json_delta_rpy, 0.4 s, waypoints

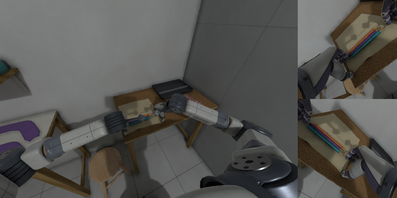R 488 -263 23, 0 0 -100, 99 12 0, 42, tips 15 18 124, 21 75 126, 4 76 125, -12 76 121, -28 78 109. L 491 -47 23, 0 0 -100, -99 16 0, 43, tips 15 -18 124, 21 -76 125, 4 -76 125, -12 -76 122, -28 -78 109. Camera 128 -34 520, 71 -31 -63, -40 -92 0

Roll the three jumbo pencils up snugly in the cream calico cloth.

{"right": {"position": {"x": 0.1, "y": 0.0, "z": -8.1}, "thumb": {"thumb_x": -0.1, "thumb_y": -0.3, "thumb_z": 0.0}, "index": {"index_x": 0.1, "index_y": 0.4, "index_z": 0.0}, "middle": {"middle_x": 0.0, "middle_y": -0.5, "middle_z": 0.0}, "ring": {"ring_x": 0.0, "ring_y": -0.2, "ring_z": 0.0}, "little": {"little_x": 0.1, "little_y": 0.0, "little_z": 0.0}}, "left": {"position": {"x": 0.0, "y": 0.0, "z": -8.3}, "thumb": {"thumb_x": -0.2, "thumb_y": 0.4, "thumb_z": -0.5}, "index": {"index_x": 0.0, "index_y": -0.7, "index_z": 0.4}, "middle": {"middle_x": 0.0, "middle_y": -0.1, "middle_z": 0.0}, "ring": {"ring_x": -0.1, "ring_y": -0.4, "ring_z": -0.1}, "little": {"little_x": 0.1, "little_y": -0.7, "little_z": 0.0}}}
